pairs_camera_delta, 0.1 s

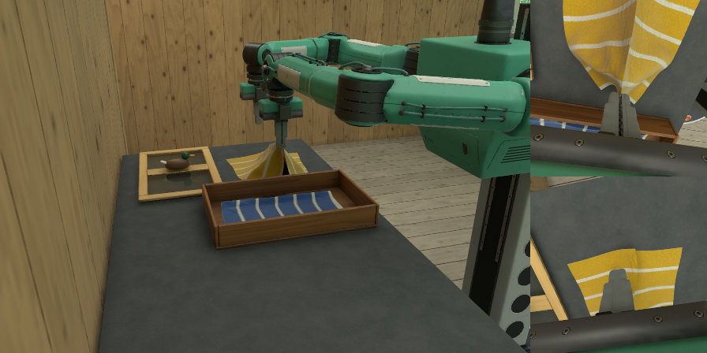R -22 -184 1478, 1 92 38, 97 -10 23, 0. L 44 -95 1263, 2 92 38, 97 -11 23, 2. Base. Camera 522, -2 -92 -39

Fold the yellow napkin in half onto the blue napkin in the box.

R: position x=-1 y=+1 z=+1 rotation rx=+0.0 ry=+0.1 rz=+0.0 | L: position x=-1 y=+0 z=+2 rotation rx=-0.1 ry=+0.1 rz=-0.1 grip=+2 | base forward=+0 left=+0 turn_left=+0.0
